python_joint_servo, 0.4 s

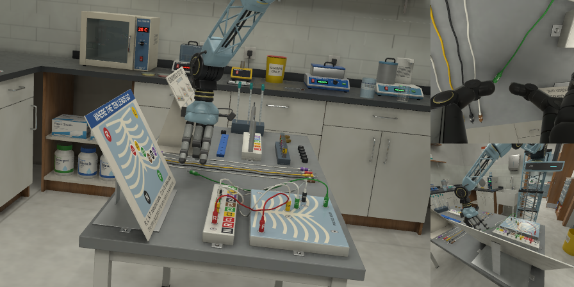R joints 20 87 -32 63 -124 -48 37, 705 -446 858, 2 12 -99, 25 96 12, 24, tips 0 -25 158, 30 125 157, 0 22 160, -30 119 162. Torso joints 828. Camera 908 1137 1298, -15 -96 -24, -99 13 9
arm.servo_j([0.355, 1.526, -0.550, 1.095, -2.163, -0.840, 0.642])
arm.gripper.move(0.024)
arm.move_thumb(0.000, -0.025, 0.158)
arm.move_index(0.030, 0.125, 0.157)
arm.move_middle(0.000, 0.022, 0.160)
arm.move_ring(-0.030, 0.119, 0.162)
torso.move(0.828)

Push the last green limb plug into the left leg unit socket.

arm.servo_j([0.361, 1.538, -0.548, 1.078, -2.160, -0.840, 0.642])
arm.move_thumb(0.000, -0.026, 0.158)
arm.move_ring(-0.030, 0.124, 0.157)
